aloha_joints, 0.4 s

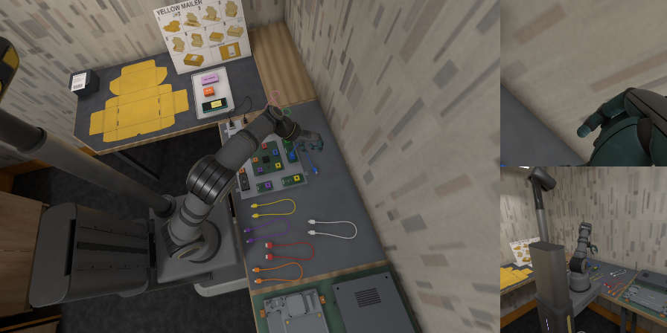R joints -15 32 30 96 102 -64 -85, 526 202 155, 14 -30 -94, 94 -25 22, 22, tips 13 15 104, 13 63 106, 6 37 62. Torso joints 531. Base. Camera 312 -133 903, -2 41 -91, 97 -22 -12
[-0.260, 0.567, 0.531, 1.671, 1.774, -1.118, -1.490, 0.27, 0.013, 0.015, 0.104, 0.013, 0.063, 0.106, 0.006, 0.037, 0.062, 0.531, 0.000, 0.000, 0.000]

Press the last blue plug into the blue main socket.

[-0.221, 0.692, 0.505, 1.674, 1.669, -0.960, -1.744, 0.27, 0.013, 0.016, 0.104, 0.013, 0.064, 0.106, 0.006, 0.037, 0.062, 0.531, 0.000, 0.000, 0.000]
